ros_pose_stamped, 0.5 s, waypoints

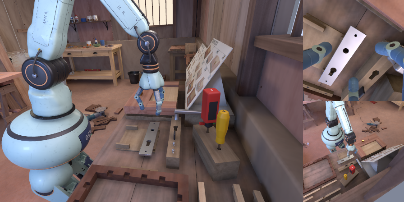R 372 -58 113, 1 1 -100, 97 -24 0, 74, tips 0 -45 147, 39 23 147, -39 23 147. Base. Camera 333 -657 417, 5 91 -42, 100 -8 -6
pose: {position: {x: 0.3716, y: -0.0579, z: 0.1133}, orientation: {x: -0.787, y: -0.617, z: -0.006, w: 0.002}}
gripper: {position: 0.0737}
thumb: {thumb_x: 0.0000, thumb_y: -0.0447, thumb_z: 0.1469}
index: {index_x: 0.0386, index_y: 0.0225, index_z: 0.1469}
middle: {middle_x: -0.0390, middle_y: 0.0227, middle_z: 0.1466}
base: {forward: 0.0000, left: 0.0000, turn_left: 0.000}

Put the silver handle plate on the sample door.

pose: {position: {x: 0.3591, y: -0.1325, z: 0.0716}, orientation: {x: -0.796, y: -0.605, z: -0.004, w: -0.002}}
gripper: {position: 0.0740}
thumb: {thumb_x: 0.0000, thumb_y: -0.0448, thumb_z: 0.1469}
index: {index_x: 0.0388, index_y: 0.0230, index_z: 0.1469}
middle: {middle_x: -0.0394, middle_y: 0.0228, middle_z: 0.1466}
